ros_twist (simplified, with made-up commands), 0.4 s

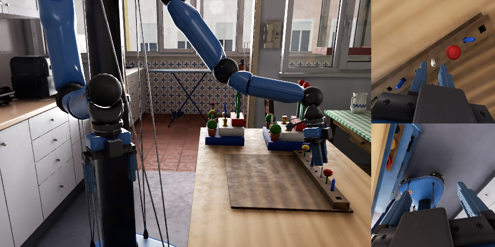R 480 -216 166, 0 0 -100, 0 -100 0, 94. L 601 487 91, 26 4 -97, 14 -99 0, 26. Base. Camera 1123 -431 495, -80 54 -27, 56 83 0

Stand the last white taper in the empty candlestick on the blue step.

right_twist: {linear: {x: 0.000, y: 0.000, z: 0.000}, angular: {x: 0.00, y: 0.00, z: 0.00}}
right_gripper: {position: 0.094}
left_twist: {linear: {x: 0.017, y: 0.002, z: -0.060}, angular: {x: 0.00, y: 0.00, z: 0.00}}
left_gripper: {position: 0.026}
cmd_vel: {linear: {x: 0.000, y: 0.000}, angular: {z: 0.000}}
